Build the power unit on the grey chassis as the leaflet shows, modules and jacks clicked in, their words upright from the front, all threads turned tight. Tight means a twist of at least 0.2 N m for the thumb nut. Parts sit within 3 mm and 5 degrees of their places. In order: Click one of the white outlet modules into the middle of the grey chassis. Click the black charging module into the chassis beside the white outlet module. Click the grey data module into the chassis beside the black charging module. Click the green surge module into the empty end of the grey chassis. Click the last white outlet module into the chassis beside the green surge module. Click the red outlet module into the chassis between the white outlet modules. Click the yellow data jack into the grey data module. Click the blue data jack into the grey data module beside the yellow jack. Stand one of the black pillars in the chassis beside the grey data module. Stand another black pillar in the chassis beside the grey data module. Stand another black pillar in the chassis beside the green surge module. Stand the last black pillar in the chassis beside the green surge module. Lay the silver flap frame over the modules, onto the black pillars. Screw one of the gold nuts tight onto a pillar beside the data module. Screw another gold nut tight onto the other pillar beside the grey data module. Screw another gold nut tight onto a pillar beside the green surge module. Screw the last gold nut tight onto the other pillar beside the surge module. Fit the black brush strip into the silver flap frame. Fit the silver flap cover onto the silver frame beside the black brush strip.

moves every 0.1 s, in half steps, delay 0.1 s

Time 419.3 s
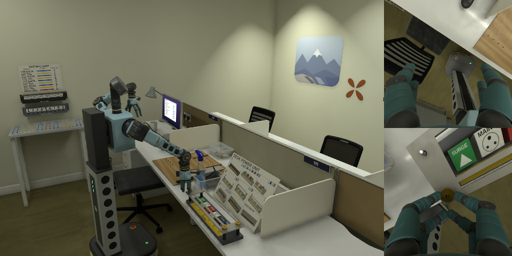C516 R488703633504600501484502401018t518483631i519517630m481506627r481493627e430603607 L377631818500600501583500445112t519566631i519434631m481434631r481566631e309611825

R504502511500570500500
hold
hold
hold
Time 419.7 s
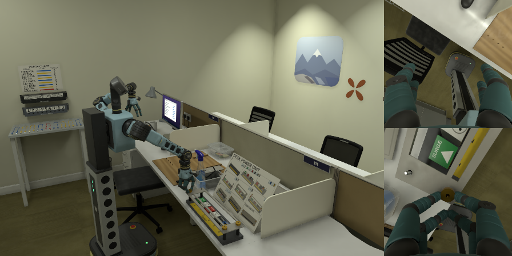C516 R489703635505600499441502419018t518483631i519517630m481506627r481493627e432603607 L377631818500600501583500445112t519566631i519434631m481434631r481566631e309611825

hold
hold
R500500500500500500500
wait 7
Ri500482492m500494497r500506497
R497502499500498500500t500505498i500491497m500498499r500502499
R497504499500494500500t500499500i500501500m500501500r500499500
